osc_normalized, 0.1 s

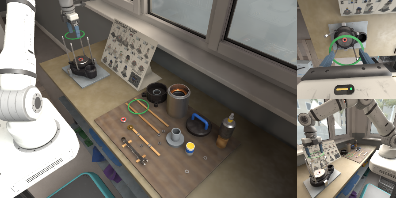R 487 481 265, 0 0 -100, 1 -100 0, 79. Base. Camera 45 -650 809, 49 55 -68, 74 -67 -1

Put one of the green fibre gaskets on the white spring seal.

[0.000, 0.014, -0.132, 0.000, 0.000, 0.000, -0.51, 0.000, 0.000, 0.000]
